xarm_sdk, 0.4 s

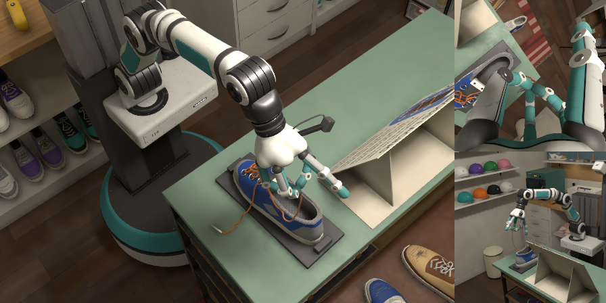R 755 -36 266, 49 0 -87, 0 -100 0, 2, tips 0 -8 134, 97 -31 142, 6 7 134, -7 8 134, -94 -30 142. Base. Camera 1087 -420 1114, -48 33 -81, 66 75 -8
arm.set_servo_cartesian([755.0, -36.4, 266.5, -179.8, -29.4, -0.1])
arm.set_gripper_position(13)
arm.move_thumb(0.0, -7.6, 133.8)
arm.move_index(97.0, -31.3, 141.6)
arm.move_middle(6.2, 7.3, 134.0)
arm.move_ring(-6.6, 8.2, 134.2)
arm.move_little(-93.5, -30.4, 142.5)
base.move(0.0, 0.0, 0.0)

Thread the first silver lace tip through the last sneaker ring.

arm.set_servo_cartesian([749.9, -35.4, 261.8, -179.9, -28.4, 0.0])
arm.set_gripper_position(0)
arm.move_thumb(0.0, -3.4, 129.6)
arm.move_index(96.7, -31.1, 141.8)
arm.move_middle(2.4, 3.5, 130.5)
arm.move_ring(-2.6, 3.8, 130.1)
arm.move_little(-93.6, -30.4, 142.4)
base.move(0.1, -0.1, 0.0)
